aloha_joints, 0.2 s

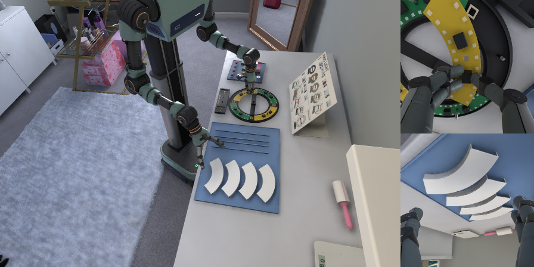R joints -13 10 101 9 -54 -88, 470 -291 136, 55 0 -83, 0 100 0, 126, tips 0 -75 146, 12 74 147, -12 74 147. L joints -17 4 101 3 -85 -33, 317 255 80, -1 0 -100, -83 55 1, 9, tips 0 13 145, 12 -13 146, -12 -13 146. Torso joints 880. Base. Camera 922 -790 1121, -46 44 -77, 76 64 -8
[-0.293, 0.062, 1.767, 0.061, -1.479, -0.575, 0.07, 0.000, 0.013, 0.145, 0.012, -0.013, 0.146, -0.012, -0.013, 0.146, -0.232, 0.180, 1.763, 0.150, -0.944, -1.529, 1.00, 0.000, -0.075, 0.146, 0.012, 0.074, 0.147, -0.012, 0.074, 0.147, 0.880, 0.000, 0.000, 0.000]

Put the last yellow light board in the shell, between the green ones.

[-0.294, 0.059, 1.771, 0.057, -1.480, -0.575, 0.00, 0.000, 0.004, 0.141, 0.012, -0.006, 0.144, -0.012, -0.005, 0.144, -0.234, 0.184, 1.765, 0.154, -0.942, -1.528, 1.00, 0.000, -0.075, 0.146, 0.012, 0.074, 0.147, -0.012, 0.074, 0.147, 0.880, 0.004, 0.001, 0.056]
